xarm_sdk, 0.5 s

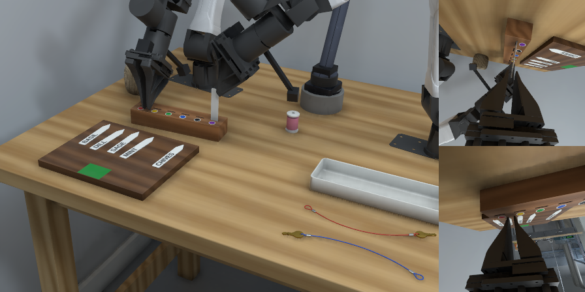R 321 -264 49, 62 12 -77, -19 98 0, 9. L 273 -100 108, 15 -74 -66, 98 20 0, 13. Camera 1145 485 556, -73 -49 -48, -57 82 2
right.set_servo_cartesian([320.9, -264.3, 49.3, -179.8, 39.4, -168.8])
right.set_gripper_position(103)
left.set_servo_cartesian([272.7, -99.9, 107.9, -179.9, 48.8, 101.9])
left.set_gripper_position(147)

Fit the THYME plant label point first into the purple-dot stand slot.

right.set_servo_cartesian([320.7, -264.4, 49.4, -179.8, 39.4, -168.8])
left.set_servo_cartesian([268.8, -76.6, 103.1, -179.9, 48.8, 101.9])
